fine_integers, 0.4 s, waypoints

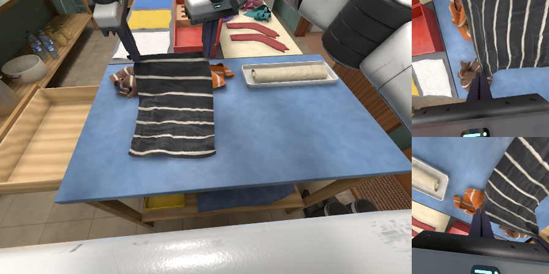R 668 -57 956, 24 6 -97, -34 94 -3, 2. L 665 168 956, 23 -2 -97, -97 0 -23, 2. Base. Head -5 56. Camera 141 -6 1253, 56 -5 -83, -9 -100 0
66783,-5735,95646,-4965,28464,246,182,66485,16820,95567,-21091,21096,-2610,242,0,0,0,-874,9767

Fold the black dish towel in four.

67923,-5760,95632,-4562,28089,242,71,67627,16772,95678,-20828,20843,-3147,515,0,-3,-1,-877,9764
